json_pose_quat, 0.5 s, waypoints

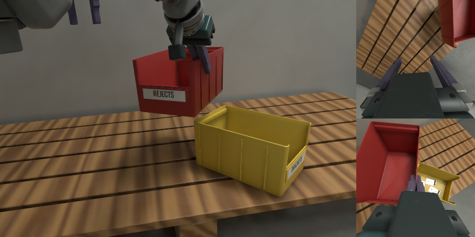R 447 -134 381, 66 15 -74, 20 -98 -2, 3. L 355 149 497, 0 0 -100, 0 -100 0, 80. Camera -76 -444 501, 74 56 -37, 58 -81 -5
{"right": {"position": [0.447, -0.134, 0.381], "rotation": [0.045, -0.927, -0.090, -0.360], "gripper": 0.003}, "left": {"position": [0.355, 0.149, 0.497], "rotation": [0.001, 1.000, 0.000, -0.001], "gripper": 0.080}}

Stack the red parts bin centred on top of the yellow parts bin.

{"right": {"position": [0.446, -0.252, 0.381], "rotation": [0.006, -0.930, 0.022, -0.368], "gripper": 0.000}, "left": {"position": [0.356, 0.149, 0.497], "rotation": [0.000, 1.000, 0.000, 0.000]}}
